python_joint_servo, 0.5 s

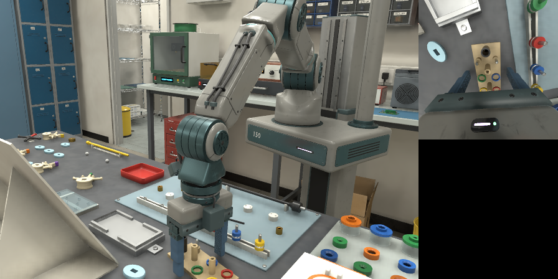R joints -32 63 -10 72 12 47 104, 626 283 16, 0 0 -100, -100 -9 0, 84. Torso joints 544. Camera 922 724 385, -56 -79 -27, -82 57 2
arm.servo_j([-0.563, 1.092, -0.174, 1.250, 0.208, 0.815, 1.823])
arm.gripper.move(0.084)
torso.move(0.544)

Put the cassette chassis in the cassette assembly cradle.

arm.servo_j([-0.562, 1.106, -0.173, 1.244, 0.210, 0.806, 1.823])
arm.gripper.move(0.044)
